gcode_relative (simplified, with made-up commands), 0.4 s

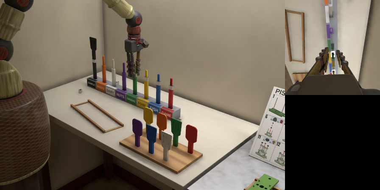R 669 -164 171, 0 -1 -100, 100 -1 0, 28. Base. Camera -670 -1440 889, 67 61 -42, 67 -74 0

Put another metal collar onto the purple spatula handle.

G91 G1 X0.3 Y-0.5 Z27.4
